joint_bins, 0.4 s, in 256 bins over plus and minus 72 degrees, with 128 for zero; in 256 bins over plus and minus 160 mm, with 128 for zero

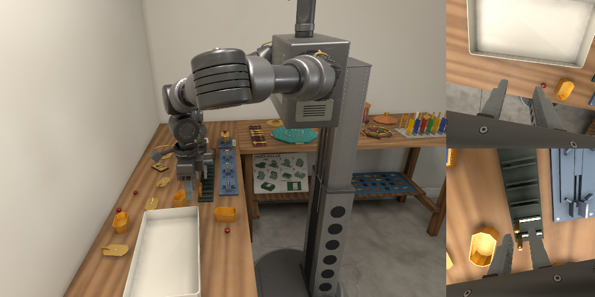R joints 73 5 -106 86 -71 -15 77, 451 -45 103, -1 0 -100, -100 -8 1, 24. L joints 107 50 -121 121 -69 1 -22, 441 341 284, 1 0 -100, 0 -100 0, 40. Torso joints 902. Base. Camera 318 1044 762, 3 -90 -43, -100 -1 -4

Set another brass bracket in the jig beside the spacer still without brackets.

128 125 124 123 133 130 130 56 128 128 128 128 128 128 128 92 128 128 128 128
